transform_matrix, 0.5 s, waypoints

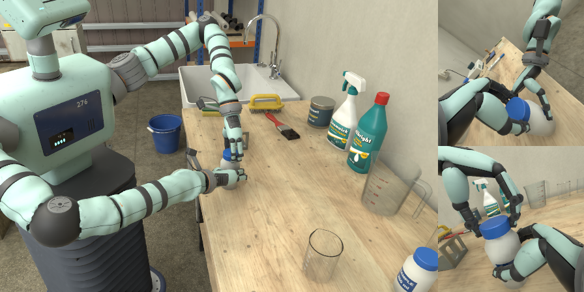R 452 243 54, -39 80 -46, 90 44 0, 50, tips 14 9 104, 18 71 105, 4 72 105. L 456 242 115, 1 0 -100, -79 61 0, 39, tips 14 -8 105, 18 -61 105, 3 -59 105. Camera 817 -381 620, -45 70 -55, 83 56 2
right matrix: -0.205 0.900 -0.385 0.452 0.416 0.437 0.798 0.243 0.886 0.004 -0.464 0.054; gripper: 0.050; thumb: 0.014 0.009 0.104; index: 0.018 0.071 0.105; middle: 0.004 0.072 0.105
left matrix: -0.608 -0.794 0.005 0.456 -0.794 0.608 0.003 0.242 -0.005 -0.003 -1.000 0.115; gripper: 0.039; thumb: 0.014 -0.008 0.105; index: 0.018 -0.061 0.105; middle: 0.003 -0.059 0.105

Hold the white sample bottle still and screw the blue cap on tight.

right matrix: -0.203 0.900 -0.386 0.451 0.418 0.437 0.797 0.243 0.886 0.001 -0.464 0.051; gripper: 0.036; thumb: 0.013 0.040 0.097; index: 0.017 0.051 0.102; middle: 0.005 0.059 0.103
left matrix: -0.236 -0.972 -0.004 0.457 -0.972 0.236 0.007 0.245 -0.006 0.005 -1.000 0.114; gripper: 0.046; thumb: 0.014 -0.004 0.105; index: 0.017 -0.064 0.106; middle: 0.003 -0.062 0.105
